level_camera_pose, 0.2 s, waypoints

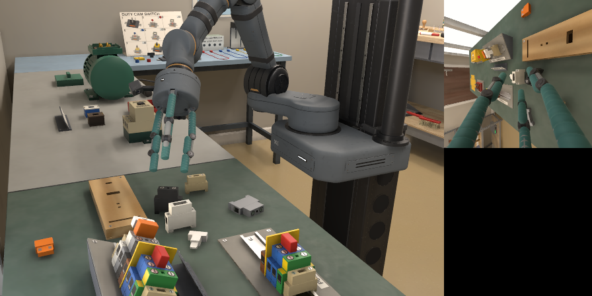R -104 329 815, -5 65 -76, -85 38 37, 56. Base. Camera 437, 0 35 94, 100 -1 0
R474582454495565424415538537056 B500500500

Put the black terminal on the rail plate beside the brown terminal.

R474582454496564424415538536056
